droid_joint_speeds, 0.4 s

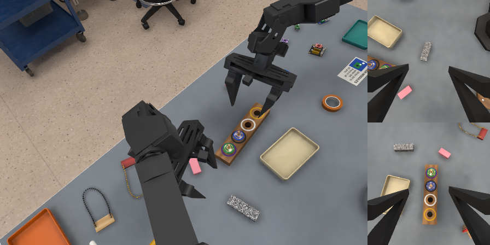R joints 54 30 67 18 63 134, 352 21 997, -1 43 -90, 100 7 2, 66. L joints 31 16 90 20 96 45, 327 224 1001, -48 -11 -87, -26 97 2, 66. Camera 175 365 1541, 42 -35 -84, -78 -61 -14

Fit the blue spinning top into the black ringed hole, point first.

done
